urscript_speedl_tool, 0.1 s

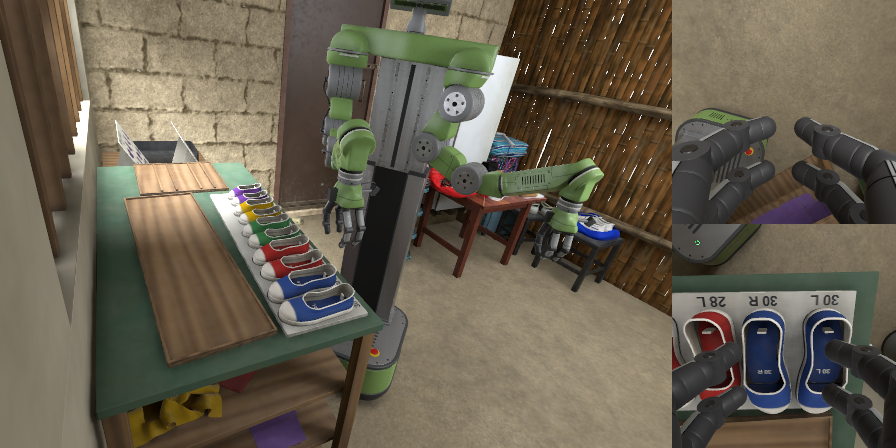R 74 452 847, 0 100 -1, 49 -1 -87, 59, tips 19 -38 147, 18 37 147, -18 37 146, -18 -37 146. L 712 490 957, 0 100 0, -9 0 -100, 12, tips 18 15 147, 18 -14 147, -18 -14 147, -18 14 147. Base. Camera 1420, 6 44 89, 99 -13 0

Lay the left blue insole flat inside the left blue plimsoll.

speedl(in_tool([-0.002, -0.004, 0.001, 0.00, 0.00, 0.00]), a=5) # right
rq_move(133) # right
set_thumb([0.000, 0.000, 0.000]) # right
set_index([0.000, 0.000, 0.000]) # right
set_middle([0.000, 0.000, 0.000]) # right
set_ring([0.000, 0.000, 0.000]) # right
speedl(in_tool([0.001, 0.004, 0.002, 0.00, 0.00, 0.00]), a=5) # left
rq_move(229) # left
set_thumb([0.000, 0.000, 0.000]) # left
set_index([0.000, 0.000, 0.000]) # left
set_middle([0.000, 0.000, 0.000]) # left
set_ring([0.000, 0.000, 0.000]) # left
set_base([0.000, 0.000, 0.00])
